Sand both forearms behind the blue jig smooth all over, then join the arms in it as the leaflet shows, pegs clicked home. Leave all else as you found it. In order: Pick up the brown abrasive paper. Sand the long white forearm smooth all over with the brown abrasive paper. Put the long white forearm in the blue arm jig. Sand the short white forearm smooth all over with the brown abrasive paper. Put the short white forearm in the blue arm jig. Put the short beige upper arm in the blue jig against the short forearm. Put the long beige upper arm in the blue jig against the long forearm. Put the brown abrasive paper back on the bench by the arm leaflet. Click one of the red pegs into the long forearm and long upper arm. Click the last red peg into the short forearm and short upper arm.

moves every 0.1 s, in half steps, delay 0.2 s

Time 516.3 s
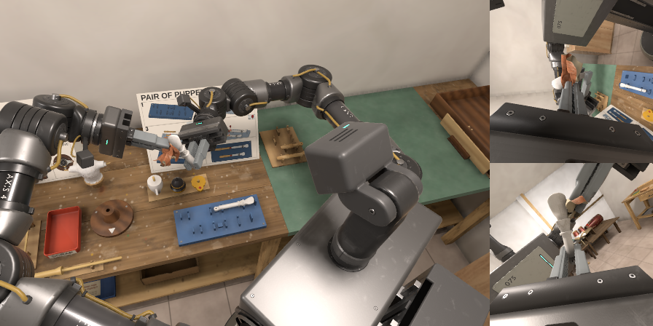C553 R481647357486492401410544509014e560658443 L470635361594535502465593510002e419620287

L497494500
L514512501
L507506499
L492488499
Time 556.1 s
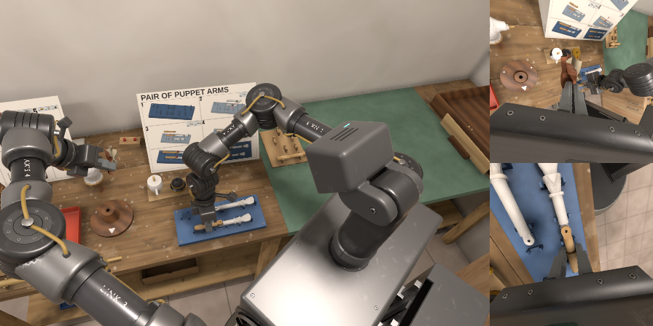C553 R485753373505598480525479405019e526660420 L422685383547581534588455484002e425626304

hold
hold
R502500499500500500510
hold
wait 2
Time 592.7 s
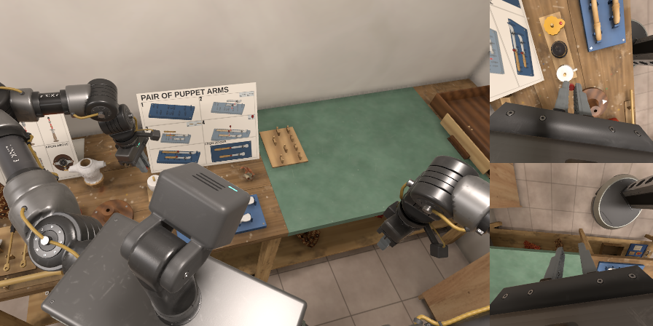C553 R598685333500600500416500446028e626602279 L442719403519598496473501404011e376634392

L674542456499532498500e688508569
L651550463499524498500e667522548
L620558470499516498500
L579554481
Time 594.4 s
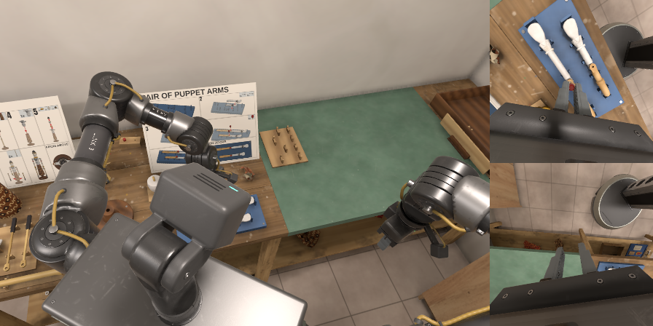C553 R598685333500600500416500446028e626602279 L491743391518598489449500414011e425647409

L499504498
hold
hold
hold
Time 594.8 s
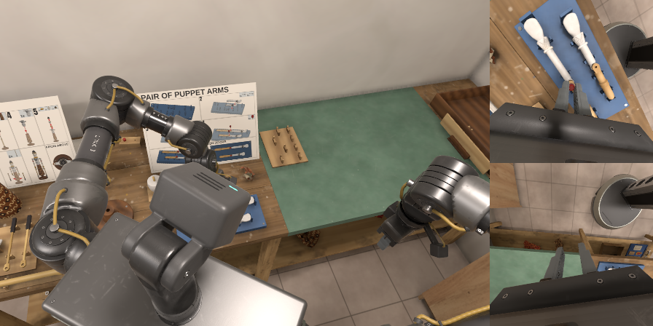C553 R598685333500600500416500446028e626602279 L490745391518598490449501414011e424649409

hold
hold
L498500501
hold
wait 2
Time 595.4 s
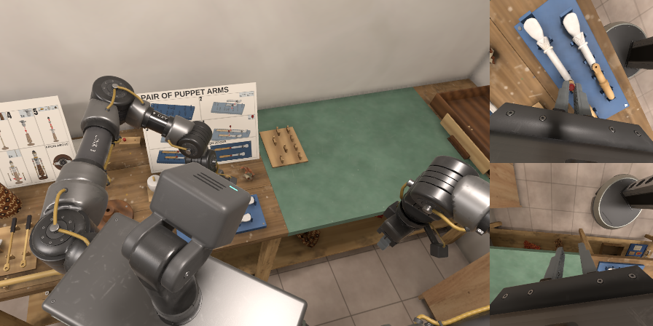C553 R598685333500600500416500446028e626602279 L490745391518598490449501414011e424649409

hold
L500502500
L500506500
L500508500
L500508500
L500506500
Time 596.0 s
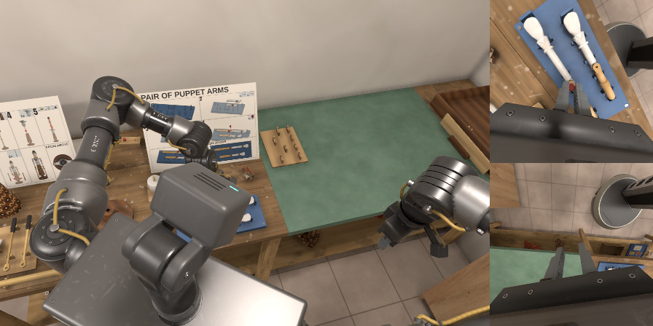C553 R598685333500600500416500446028e626602279 L490746391518598490449501414011e424650409

L500506500
L500506500
hold
hold
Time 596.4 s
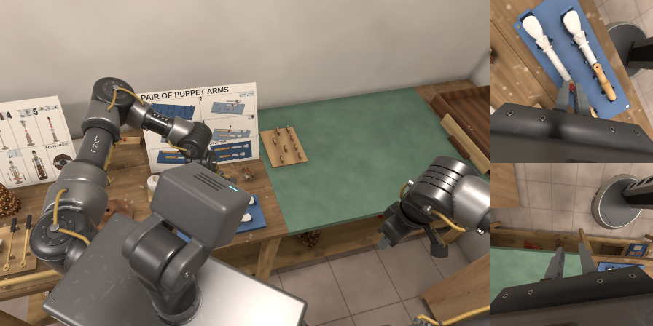C553 R598685333500600500416500446028e626602279 L490747391518598490449501414011e425650409

L500504500
L500504500
L500504500
L500506500
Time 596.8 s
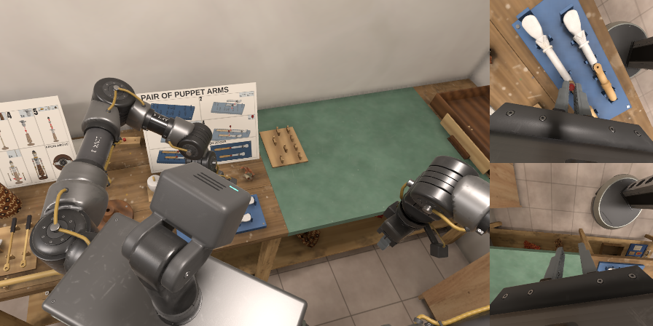C553 R598685333500600500416500446028e626602279 L490747391518598490449501414011e425650409

hold
L500506500
L500506500
L500508500
L500510500
L500512500
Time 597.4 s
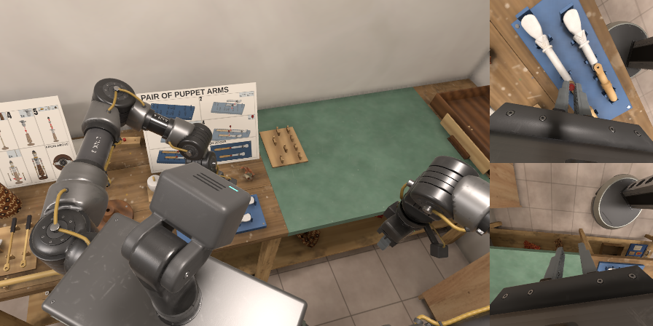C553 R598685333500600500416500446028e626602279 L490748391518598490449501414011e425651409

hold
L498512501498500501500
L498514501
hold
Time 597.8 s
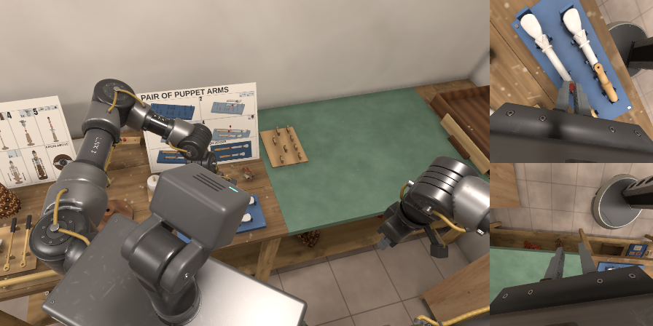C553 R598685333500600500416500446028e626602279 L490748391518598490449501414011e425651409

L499512498
L499510498500500500500
L499512498
hold
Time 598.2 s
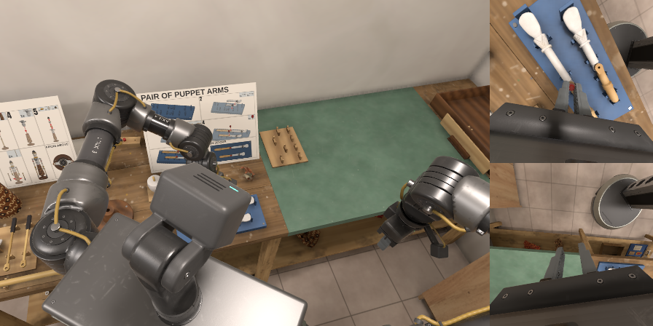C553 R598685333500600500416500446028e626602279 L490749391518598490449500414011e425652409

L497514500
L497516500
hold
L497516500498500501500
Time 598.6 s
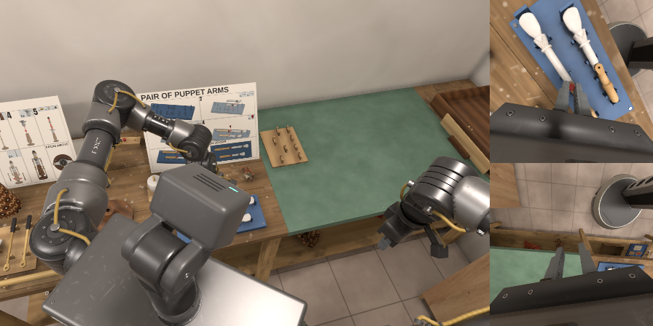C553 R598685333500600500416500446028e626602279 L490749391519598489449500414011e424652409

L500502503500500500500
hold
hold
hold
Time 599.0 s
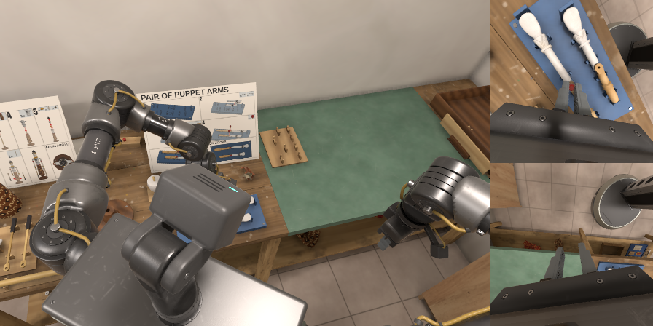C553 R598685333500600500416500446028e626602279 L490749391519598489449500414011e424652409

hold
L500502503500500500515
hold
hold
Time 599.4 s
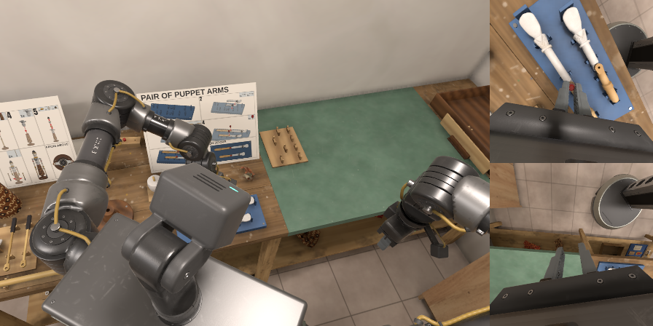C553 R598685333500600500416500446028e626602279 L490749391519598489449500414011e424652409

hold
hold
hold
hold
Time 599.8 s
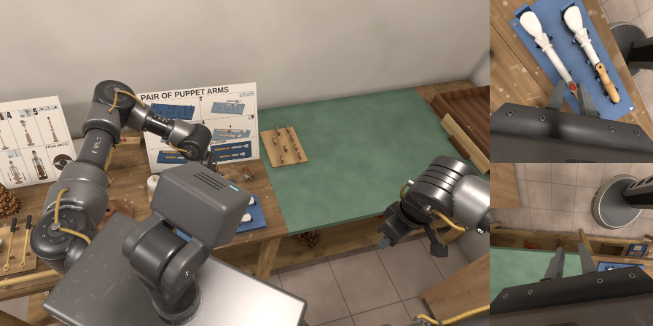C553 R598685333500600500416500446028e626602279 L490749391519598489449500414026e424652409

L502498499
L500486497
L499470498
L493446501500498500500
L477430504500496500500
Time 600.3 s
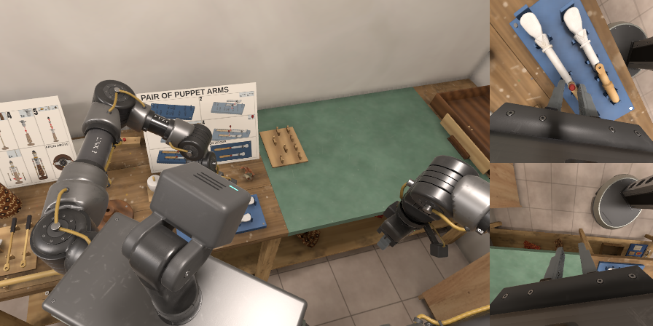C553 R598685333500600500416500446028e626602279 L490748391519598489449500414026e424651409

L427426516501488502500
L371432528501478504500e361446475
L333438537500472503500e329452453
L323440541500470503500
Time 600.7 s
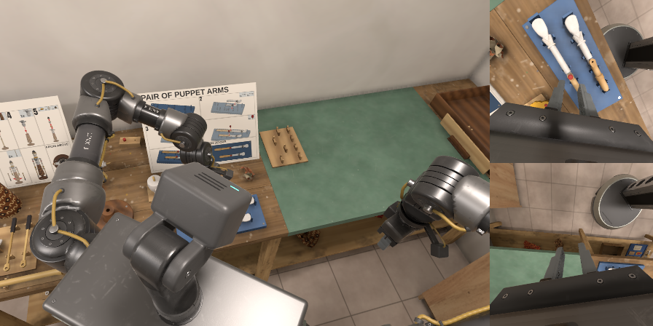C553 R599686333500600500416500446028e626602279 L482735393518598491454501411026e409641407

L323442541500470503500
L327444545501470504500
L337454560500468506500
L349466576500466506500e409506426
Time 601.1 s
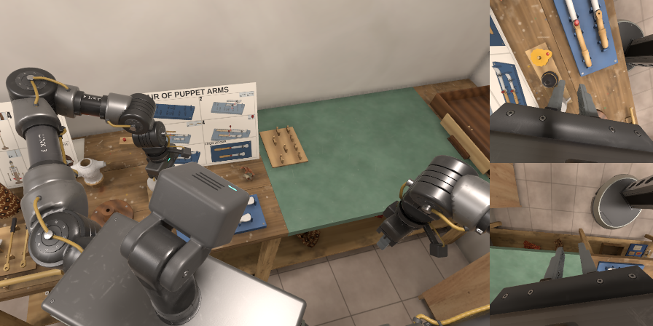C553 R598685333500600500416500445028e626602279 L448723401519598495472501404026e374636391

L363482599500464506500e444506451
L374496618500464506500e476504479
L382506630500464506500e504504505
L391512630500464506500e525496523
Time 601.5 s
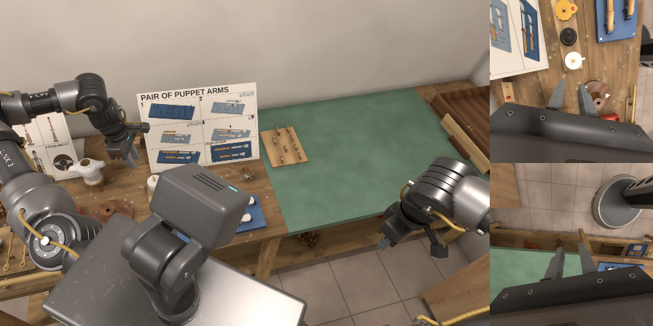C553 R598685333500600500416500446028e626602279 L419717417517599499495500400026e361638380

L416528619502470506500
L440542608504478505500
L465560594503486503500
L482570585501492502500
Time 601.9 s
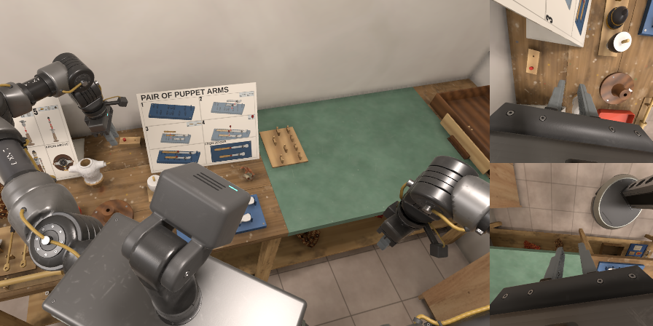C553 R598685333500600500416500446028e626602279 L400720440515599502517499401026e367638386

L490578583501494502500
L493576580503494503500
L494560563503494503500
L497540542
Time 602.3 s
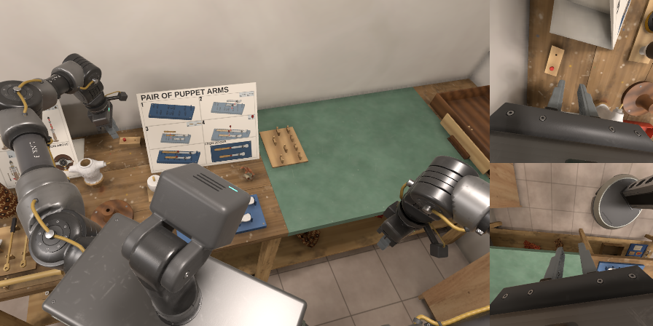C553 R598685333500600500416500446028e626602279 L396734457515599502523499403026e383646398

L498520523
hold
hold
hold
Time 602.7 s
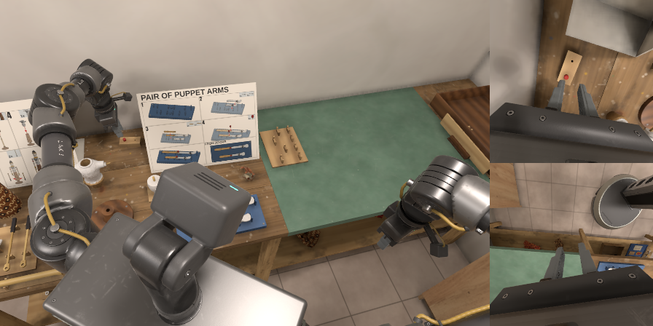C553 R598685333500600500416500446028e626602279 L395741464513599503525500403026e391651402

hold
hold
L501514504
L499528508
L499544508
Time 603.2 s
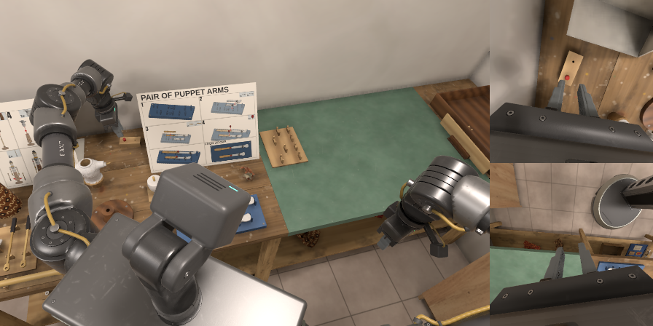C553 R598685333500600500416500446028e626602279 L396741464513599504525500403026e392652402

L499550511
L501546507
L500536503
L499522498
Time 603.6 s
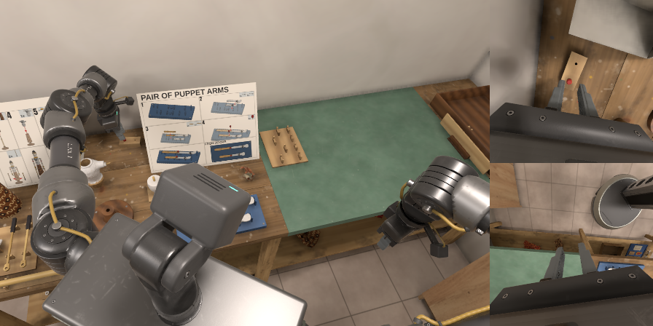C553 R598685333500600500416500446028e626602279 L396749466513599503525500403026e398660404

L499514498
L500506500
hold
hold
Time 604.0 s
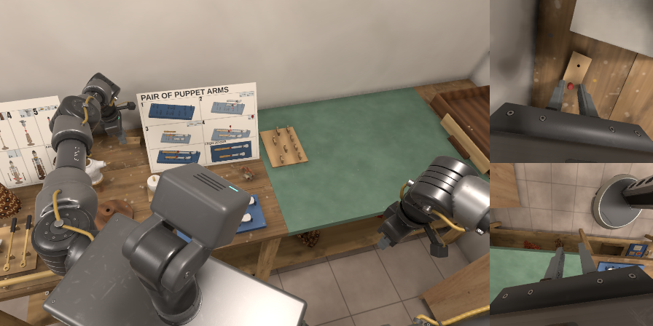C553 R598685333500600500416500446028e626602279 L395754466513599504525500403026e399662404

hold
L500500500500500500474
hold
hold
hold
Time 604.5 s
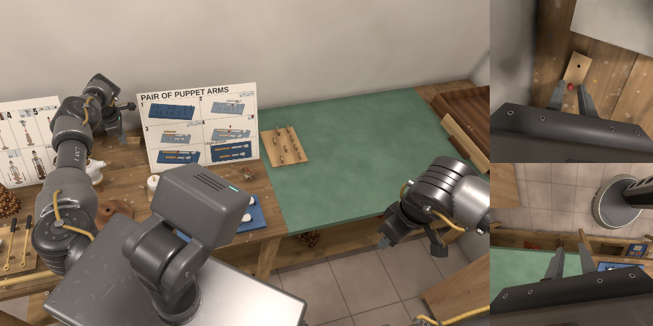C553 R598685333500600500416500446028e626602279 L396754466513599504525500403020e399663404

hold
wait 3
L500494500
L500490500
L500480500
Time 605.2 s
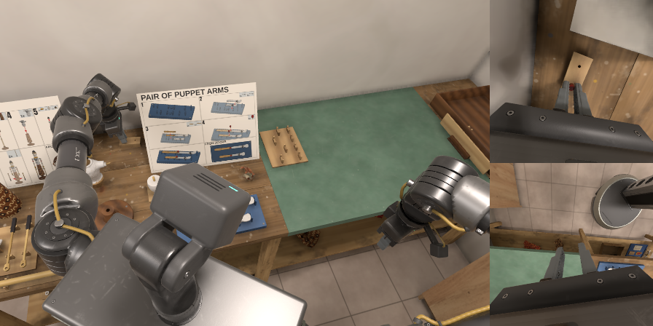C553 R598685333500600500416500446028e626602279 L396754466513599504525500403011e399662404

L499474498
L500470497
L500472497
L502478499
